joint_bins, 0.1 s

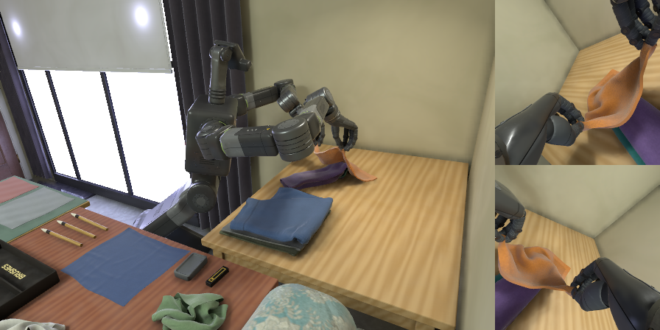R joints 116 43 -89 112 -104 70 -134, 522 -101 949, 4 -4 -100, 89 45 2, 0, tips 16 46 122, 22 57 127, 4 51 124, -12 48 121, -27 49 109. L joints 108 32 -86 127 61 -102 102, 454 83 902, 4 0 -100, -98 -20 -4, 0, tips 17 -47 121, 22 -59 126, 5 -53 125, -12 -48 122, -28 -50 110. Torso joints 171. Base. Camera 226 -1292 1413, -5 92 -40, 100 2 -7

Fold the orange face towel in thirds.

131 126 129 125 131 132 130 0 128 128 128 128 128 128 128 128 128 128 128 128 128 128 128 136 129 126 123 135 132 124 0 128 128 128 128 128 128 128 128 128 128 128 128 128 128 128 128 128 128 128
